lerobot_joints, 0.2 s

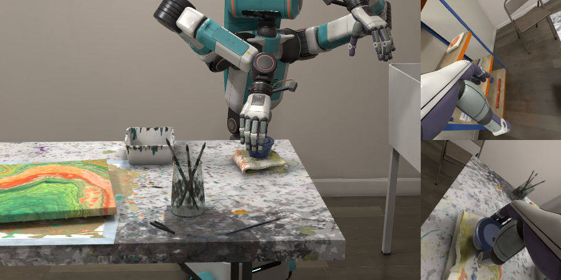R joints -23 129 21 110 69 -63 103, 582 -399 823, 3 -4 -100, 67 -74 5, 67, tips 15 10 122, 21 95 121, 4 87 123, -13 85 120, -28 86 105. L joints 123 8 -75 73 70 -97 62, 637 -67 1047, 0 0 -100, -100 0 0, 93, tips 15 10 122, 21 -103 119, 4 -105 123, -13 -106 119, -28 -102 98. Torso joints 196. Camera 2002 -1551 1355, -79 55 -27, 57 82 0
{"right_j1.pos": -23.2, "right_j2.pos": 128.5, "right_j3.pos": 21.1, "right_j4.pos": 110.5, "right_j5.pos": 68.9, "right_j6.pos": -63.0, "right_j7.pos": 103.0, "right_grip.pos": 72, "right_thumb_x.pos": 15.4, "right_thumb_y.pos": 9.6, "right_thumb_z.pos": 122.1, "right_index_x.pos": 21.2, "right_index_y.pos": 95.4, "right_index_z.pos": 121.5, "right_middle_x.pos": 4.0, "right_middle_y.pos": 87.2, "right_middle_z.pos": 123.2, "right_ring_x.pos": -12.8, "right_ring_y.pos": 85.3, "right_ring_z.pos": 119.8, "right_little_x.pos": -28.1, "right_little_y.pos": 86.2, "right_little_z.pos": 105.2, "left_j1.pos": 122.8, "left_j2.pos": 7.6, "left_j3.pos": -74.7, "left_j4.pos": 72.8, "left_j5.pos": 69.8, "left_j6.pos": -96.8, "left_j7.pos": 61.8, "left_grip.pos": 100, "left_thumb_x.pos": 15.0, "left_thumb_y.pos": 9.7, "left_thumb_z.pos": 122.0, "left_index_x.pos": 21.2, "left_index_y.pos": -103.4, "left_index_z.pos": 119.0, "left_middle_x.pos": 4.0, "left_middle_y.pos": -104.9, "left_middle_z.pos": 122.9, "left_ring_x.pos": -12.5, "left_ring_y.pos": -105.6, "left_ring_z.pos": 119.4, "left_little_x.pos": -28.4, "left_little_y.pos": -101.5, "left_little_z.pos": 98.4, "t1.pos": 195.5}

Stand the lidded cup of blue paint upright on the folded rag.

{"right_j1.pos": -24.3, "right_j2.pos": 128.6, "right_j3.pos": 21.0, "right_j4.pos": 110.6, "right_j5.pos": 67.8, "right_j6.pos": -62.5, "right_j7.pos": 104.2, "right_grip.pos": 55, "right_thumb_x.pos": 15.4, "right_thumb_y.pos": 22.4, "right_thumb_z.pos": 121.2, "right_index_x.pos": 20.9, "right_index_y.pos": 93.8, "right_index_z.pos": 121.7, "right_middle_x.pos": 4.4, "right_middle_y.pos": 77.6, "right_middle_z.pos": 122.2, "right_ring_x.pos": -12.9, "right_ring_y.pos": 85.1, "right_ring_z.pos": 119.8, "right_little_x.pos": -28.1, "right_little_y.pos": 86.3, "right_little_z.pos": 105.5, "left_j1.pos": 122.8, "left_j2.pos": 7.6, "left_j3.pos": -74.7, "left_j4.pos": 72.8, "left_j5.pos": 69.8, "left_j6.pos": -96.8, "left_j7.pos": 61.8, "left_grip.pos": 100, "left_thumb_x.pos": 15.0, "left_thumb_y.pos": 9.7, "left_thumb_z.pos": 122.0, "left_index_x.pos": 21.2, "left_index_y.pos": -103.4, "left_index_z.pos": 119.0, "left_middle_x.pos": 4.0, "left_middle_y.pos": -104.9, "left_middle_z.pos": 122.9, "left_ring_x.pos": -12.5, "left_ring_y.pos": -105.6, "left_ring_z.pos": 119.4, "left_little_x.pos": -28.4, "left_little_y.pos": -101.5, "left_little_z.pos": 98.4, "t1.pos": 195.5}
